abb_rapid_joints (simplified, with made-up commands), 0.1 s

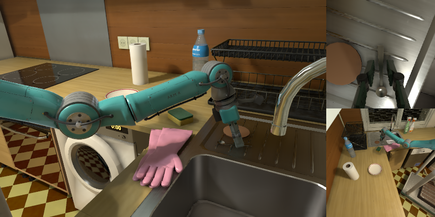R joints 1 60 46 -7 -87 21, 1172 -50 18, 31 -13 -94, -39 -92 0, 24. Camera 773 -626 437, 23 88 -41, 96 -28 -4
MoveAbsJ [1.4,59.8,45.9,-7.1,-87.0,21.0], v10, fine, tool0;
g_MoveTo 24.3;

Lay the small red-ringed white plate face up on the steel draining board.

MoveAbsJ [0.8,58.7,51.7,-7.0,-90.4,21.4], v300, fine, tool0;
